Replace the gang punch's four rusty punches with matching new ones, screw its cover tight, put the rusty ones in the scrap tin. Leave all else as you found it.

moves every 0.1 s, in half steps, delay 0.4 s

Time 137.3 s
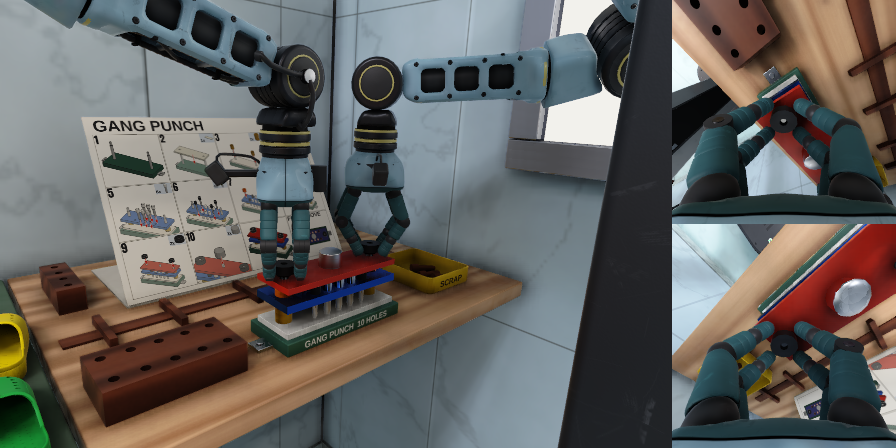C515 R510546411500600501403500477020t519482631i519518631m481518631r481482631e584477397 L482546386500600500468500595020t518518631i519482631m481482631r481518631e434466332

R501498497500352500500t500505500i500494500m500496500r500505500 L500500496500352500500t500496500i500505500m500504500r500494500
R501498497500352500500 L500500496501352502500
R501498497500360500500t500505500i500494500m500496500 L499500498501360502500t500496500m500504500
R499498498500398500500t500505500i500495500m500495500r500505500 L499500498501398502500t500496500i500505500m500504500r500495500
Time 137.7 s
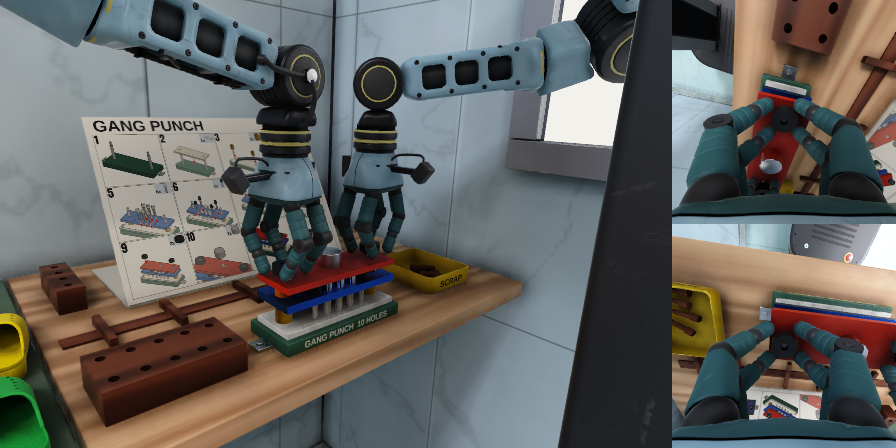C515 R511546411500600500452500412020t519482631i519518631m481518631r481482631e584472403 L482546386500600500408500540020t518518631i519482631m481482631r481518631e436471329

Rr500504500 L499498498500442500500t500496500i500505500m500504500r500499500
R501498497500478500500m500496500 L501498497t501500500m500504500
Rt500504498i500492496m500494497r500507497 Lt500490495i500515493m500515493r500483492
Rt499500500i500498499m500498500r500503500 Lt500485492i500522488m500522488r500476487
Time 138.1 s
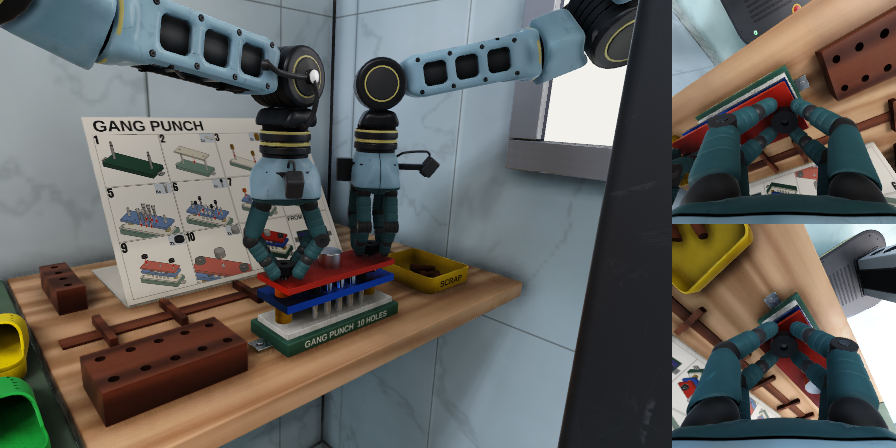C515 R511546411500600500530500405009t519487631i519513631m481515631r481487631e583467408 L482546386500600500408500461011t518514631i519486631m481485631r481513631e439476324

Rm500498500
R501498497500526500500m500498501r500503500 L501498497502526499500t500487494i500521487m500520488r500476486
R501500497500570500500 L501496497502570499500t500487494i500522487m500521488r500476486
R501500497500612500500m500497500r500504499 L501496497500612500500
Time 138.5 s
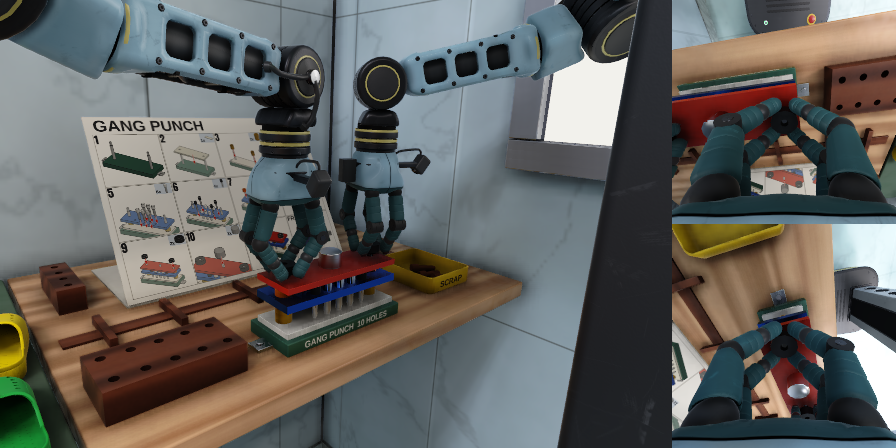C515 R511546411500600500545500411001t519492631i519509631m481511630r481488631e583467408 L482546386500600499416500446000t519509629i519493630m481492629r481508630e440476324

R500500496500636500500m500496499 L501496497500636500500i500519488m500517490r500478487
R500500496500646500500 L501496497500646500500i500520488m500517490
R501500497500648500500i500500501r500504498 L499496498500648500500i500519488r500478487
R499500498500648500500t501500500m500496498 L499496498500648500500t499492496i500518490m500515491r500480488
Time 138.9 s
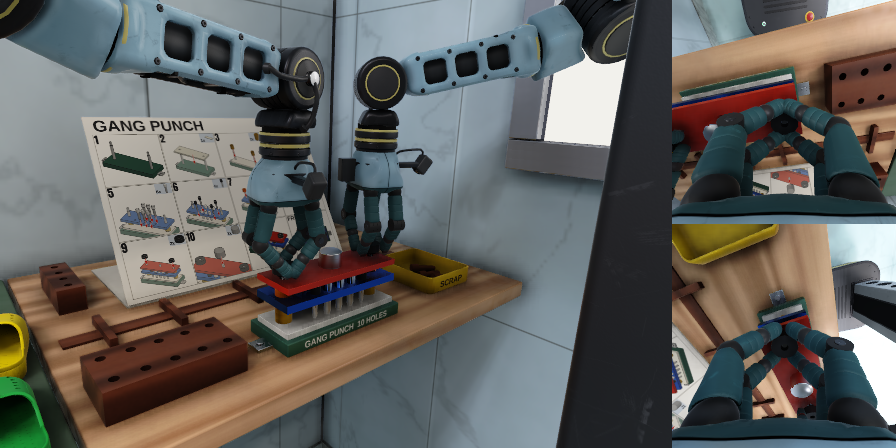C515 R511546411500600500526500404003t518490631i519509631m481512632r481489632e584468407 L482547386500600500407500464000t520504627i519496628m481497627r481505629e438475325

R499500498500648500500m500495498 L499496498500648500500t499493497i500516491m500513493r500482490
R499500498500648500500r500504498 L499496498500648500500t499494498i500514492m500512494r500484491
R499500498502648499500e495536452 L500496500500648500500t499495498i500513493m500511494r500485492
R499500498502648499500r500505498 L500498500500648500500t499496499i500511495m500509496r500487494
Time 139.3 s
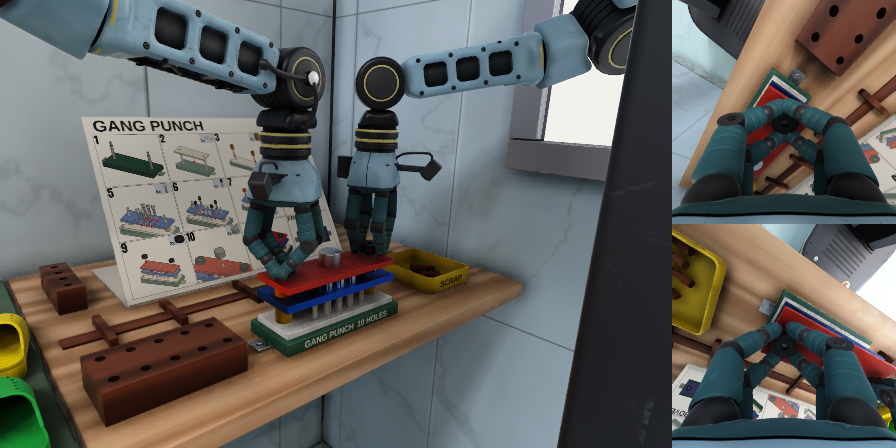C515 R511546411500600500448500414003t518490631i519509631m481511632r481490632e585473402 L482547386500600500410500543000t520503627i519496628m481497627r481505629e435469330

R499500498500650500500m500495498 L500498500500650500500t499498499i500509496m500507497r500490495
R500500500500650500500t499500500i500501500 L500498500500650500500t499499500i500507497m500504498r500493496
R502500499500648500500 L502498499500648500500t499500501i500505498m500502499r500495498
R502500499502648499500r500506498 L502498499500648500500t499501501i500503499m500501500r500497499
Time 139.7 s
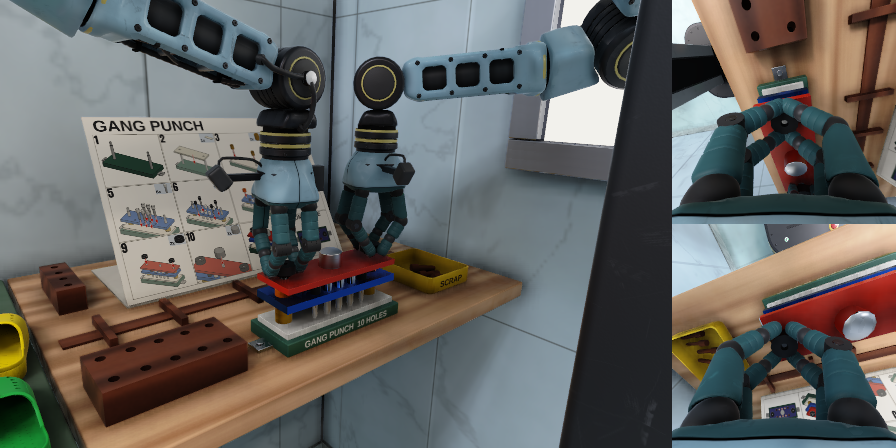C515 R510546411500600500402500480003t519490631i519509631m481510632r481489631e584478395 L482547386500600500471500596000t520504628i519495629m481496628r481505629e433464334

R502500499502648499500m500496498 L502498499500648500500t499502501i500502499m500500501r500498499
R502500499502648499500 L502498499500648500500i500501500m500500501r500499500
R502500499500648500500 L502500499500648500500t499503502i500501500m500499501
R502500499500648500500i500502500r500506497 L502500499500648500500t499503501i500501500r500500499
